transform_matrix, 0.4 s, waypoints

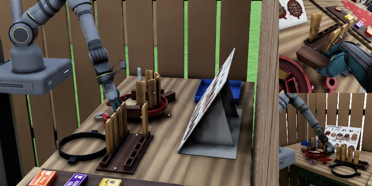R 512 -132 82, 28 29 -92, 26 -94 -22, 26, tips 12 20 104, 19 58 105, 5 59 105. Base. Camera 984 -1471 670, -27 90 -35, 96 27 -4
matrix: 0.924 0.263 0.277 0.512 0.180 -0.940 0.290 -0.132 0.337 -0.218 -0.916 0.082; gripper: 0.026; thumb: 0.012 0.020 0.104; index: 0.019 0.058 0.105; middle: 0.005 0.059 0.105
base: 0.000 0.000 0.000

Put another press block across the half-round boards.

matrix: 0.938 0.174 0.298 0.454 0.082 -0.951 0.297 -0.073 0.336 -0.254 -0.907 0.135; gripper: 0.012; thumb: 0.017 0.057 0.086; index: 0.017 0.037 0.097; middle: 0.004 0.039 0.096
